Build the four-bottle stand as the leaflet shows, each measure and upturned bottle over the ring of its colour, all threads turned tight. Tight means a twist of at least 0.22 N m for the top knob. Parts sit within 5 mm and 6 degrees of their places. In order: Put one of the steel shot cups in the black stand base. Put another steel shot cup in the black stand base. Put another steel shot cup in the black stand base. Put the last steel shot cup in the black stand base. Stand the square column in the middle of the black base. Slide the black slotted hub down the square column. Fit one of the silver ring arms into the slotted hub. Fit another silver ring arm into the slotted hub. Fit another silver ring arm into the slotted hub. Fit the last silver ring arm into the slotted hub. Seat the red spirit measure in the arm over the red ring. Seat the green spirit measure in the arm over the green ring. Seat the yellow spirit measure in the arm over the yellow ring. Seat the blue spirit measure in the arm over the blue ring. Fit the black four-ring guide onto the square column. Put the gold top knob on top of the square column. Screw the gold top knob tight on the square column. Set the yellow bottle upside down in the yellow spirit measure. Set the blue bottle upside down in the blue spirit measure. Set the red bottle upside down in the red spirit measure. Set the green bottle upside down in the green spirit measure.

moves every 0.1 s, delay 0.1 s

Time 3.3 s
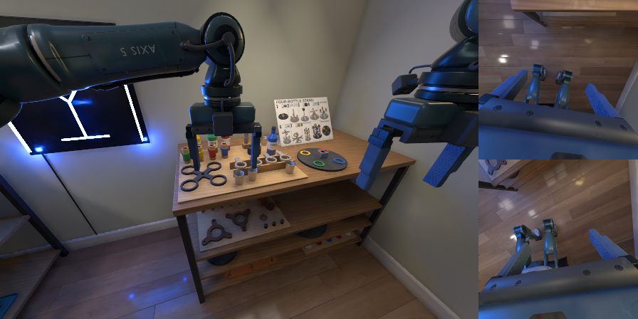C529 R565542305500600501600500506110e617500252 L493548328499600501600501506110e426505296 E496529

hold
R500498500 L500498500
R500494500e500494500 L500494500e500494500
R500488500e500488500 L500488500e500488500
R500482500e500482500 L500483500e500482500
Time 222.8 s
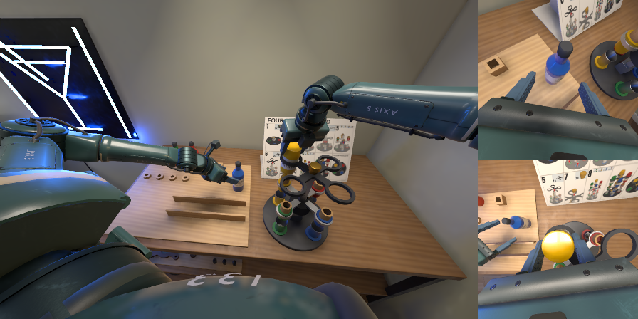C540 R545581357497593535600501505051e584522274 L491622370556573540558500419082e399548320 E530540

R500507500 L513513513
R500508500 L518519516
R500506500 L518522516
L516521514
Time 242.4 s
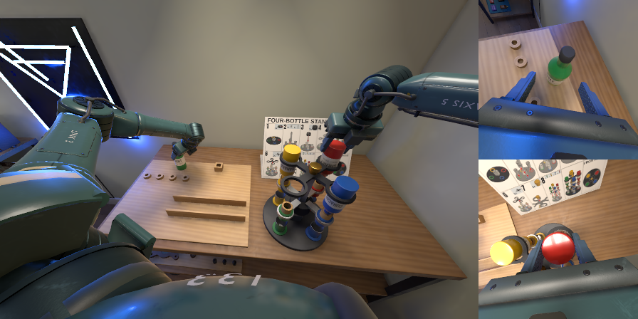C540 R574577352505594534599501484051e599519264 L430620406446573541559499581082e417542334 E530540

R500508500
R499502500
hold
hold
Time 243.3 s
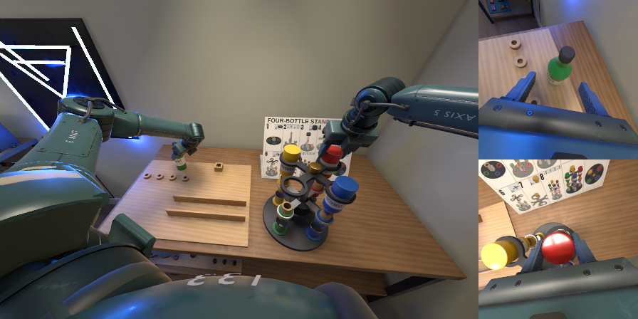C540 R574581352504594534599501484051e599521265 L429621407446573541559499581082e418543334 E530540

R500506499 L482523513e507516503
R500503499 L484520512e504520501
R500501499500500500519 L487516510500500500460e504515500
L492509506
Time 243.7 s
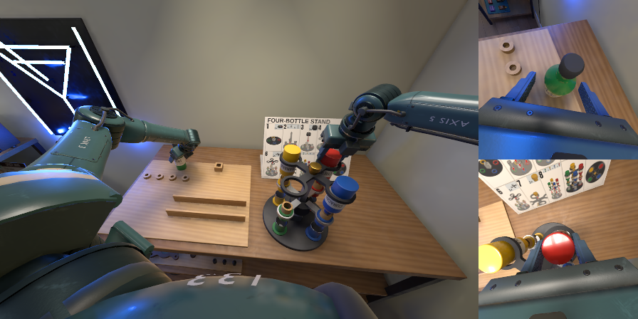C540 R574584352504594534599501484051e599522265 L422630412445573540559500581082e420549335 E530540

hold
R500501500
hold
L500500500
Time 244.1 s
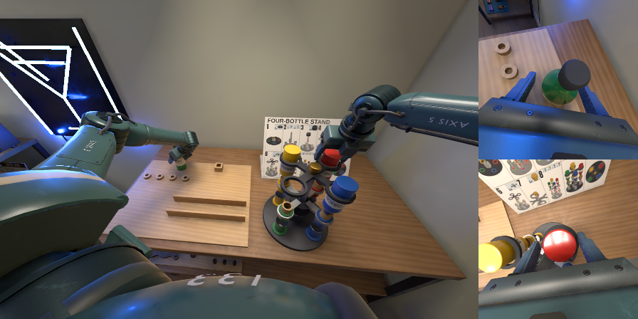C540 R574584352504594534599501484070e599522265 L420633413445573540559500581082e421551335 E530540

hold
hold
hold
hold
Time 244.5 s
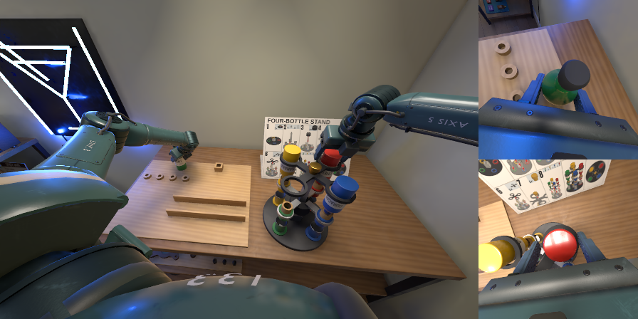C540 R574584352504594534599501484070e599522265 L420632413445573540559500581051e421551335 E530540

R500498500 L500498500
R500488500 L501486499
R499476500500500501500 L504472499502502499500
R490464500501503508500 L517462495508508493500
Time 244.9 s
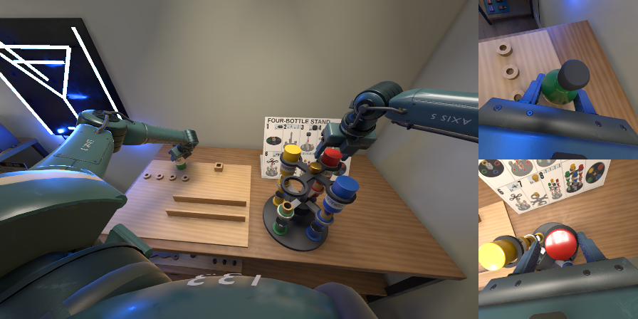C540 R574581352504594534599501484070e599521264 L420629413445573540559500580051e420550335 E530540

R481460500503505515500 L531461490514514487500
R483469501503504513500 L529471490513512489500
R492486500 L515485495507506495500e483505486
R499499501500501502500 Le493514493
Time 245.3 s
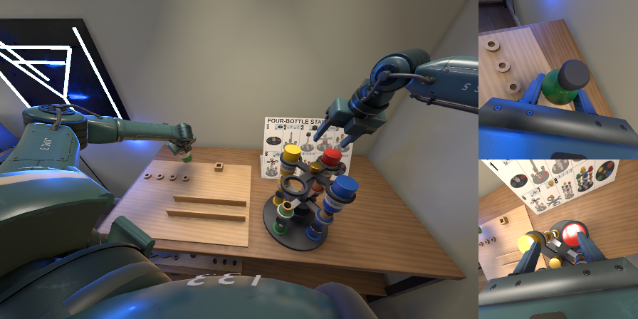C540 R568567352491592537596517479070e600518263 L430616410462571559570480569051e407544328 E530540

L500500501e495514495
Le497511496
Le497512496
Le497511496
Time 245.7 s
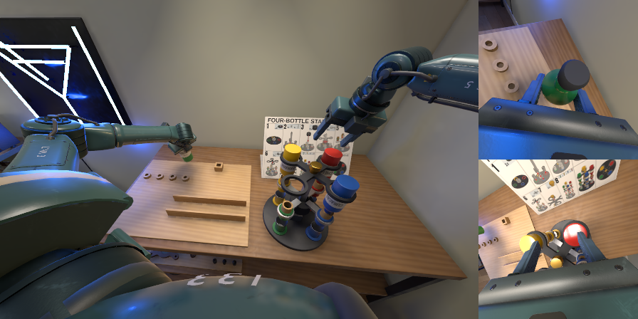C540 R568567352491592537596518479070e600518262 L430616410463571559570479569051e404550325 E530540

L500499501500501500500e497511496
Le498512496
Le498514495
L501498500501500500500
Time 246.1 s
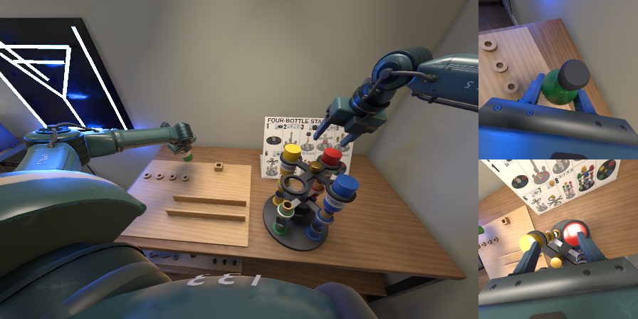C540 R568568352491592537596518479070e600518262 L430616410463572559570480568051e403555323 E530540

L501498500e499513496
Le500515496
Le500516495
L501497501e501514496
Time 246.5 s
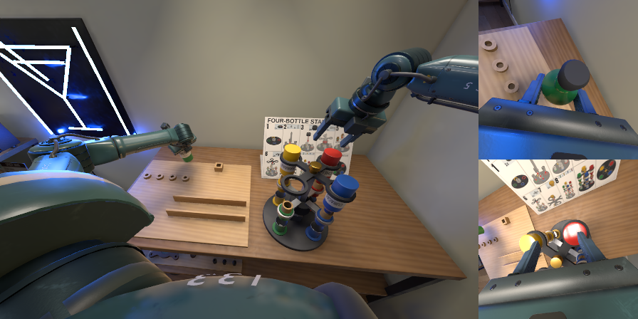C540 R568568352491592537596518479070e600518262 L430616410463571559570480568051e403560322 E530540

Le502516496
L501498501e502517495
Le503519495
L500498500501500500500e504520494
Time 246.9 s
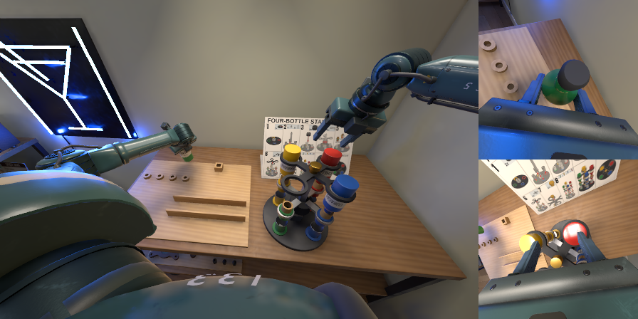C540 R568568352491592537596518479070e600518262 L430616410463572559570480568051e404567320 E530540

L501497500e505520494
Le507522494
L501498501e510525493
R492494500502502507508 L508492498504504496500e505523488
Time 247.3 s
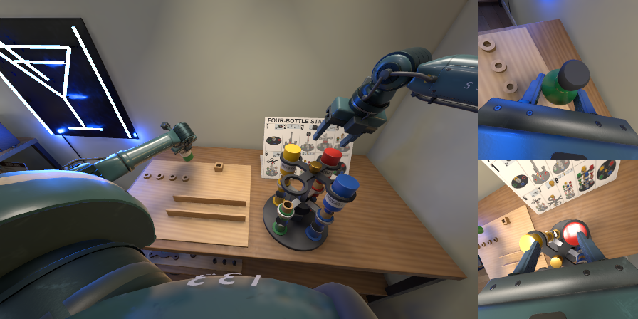C540 R568568352491592537596518479070e600518262 L430616410463572559570480568051e406575317 E530540

R470479502507507523500 L528476490511513487500e486510478
R452465503512512538500 L547461482517521479500e470496471
R445457504515515545500e521512483 L557453477518524473500e468489471
R448457505517515543500 L557454477515524472500e475492473
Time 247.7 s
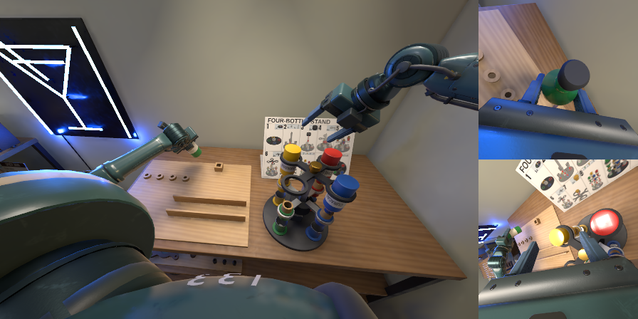C540 R555558354464578550579554473078e605520259 L443606406492565576575454547051e401580309 E530540

R453459506518514539500 L554457478512523472500e484498477
R458462506518512535500 L550457478510523472500e490501482
R466475506513508525500 L551455476508523470500e492499487
R473488506507503514500 L552453474506524468500e494493495
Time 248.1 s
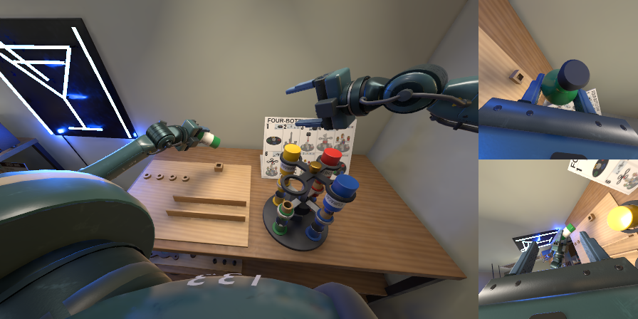C540 R536542356444537574535592481078e609521254 L465589397541546579560421514051e393579299 E530540

R485497504503501506500 L550455475503523469500
L544459477500521472500e498489508
L542458477497520472500e514516509
R500500500 L545455475495521470500e532541510
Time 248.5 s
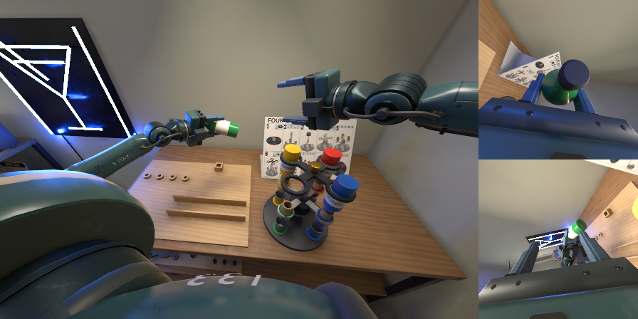C540 R531540358443529577527595484078e606516256 L485572386578518560525403498051e391575299 E530540

L548452472493524468500
R500500500 L548452471490525469500
L543457473490522475500
L533471479494513485500
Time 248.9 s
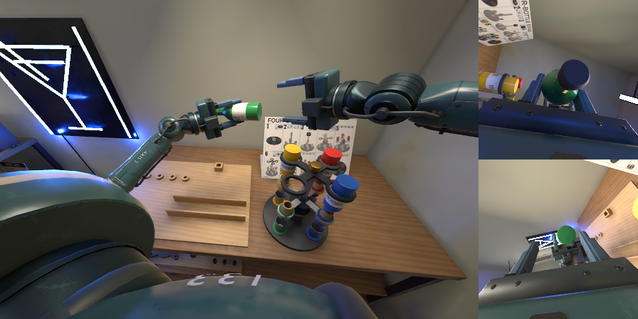C540 R531540358443529577527595484078e606516256 L505553375594485531482402509051e408592304 E530540

L521484487497506493500
L509494494
L502498498499501499500
hold
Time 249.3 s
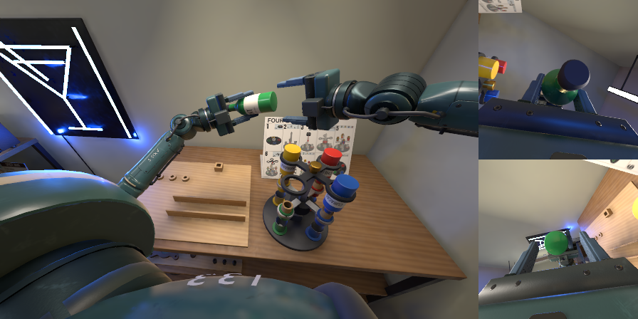C540 R531540358443529577527595484078e606516256 L513548370595478524474405515051e416595309 E530540

L500499500
R497499502
R491498505501500501500
R484500509e490502511
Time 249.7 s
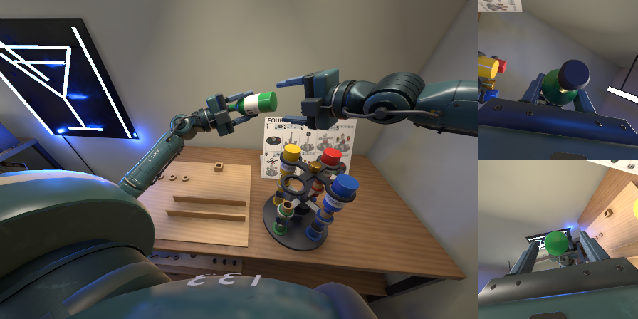C540 R530540359443529577527595484078e605516256 L513547370595478523474405515051e416595309 E530540

R481503510e489509515
R482505510
R485505509
R490503506
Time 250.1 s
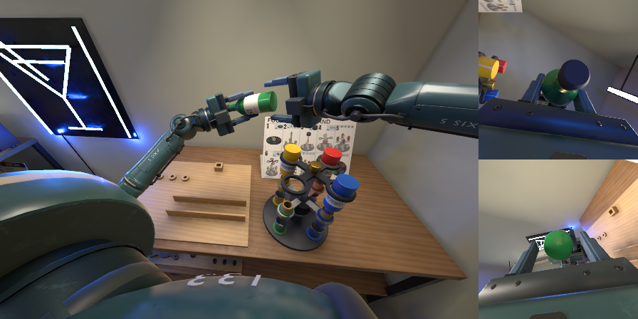C540 R523541363443528577526595485078e601518262 L513547370595478524474405516051e416595309 E530540

R495502503
hold
hold
R500500499500500500464
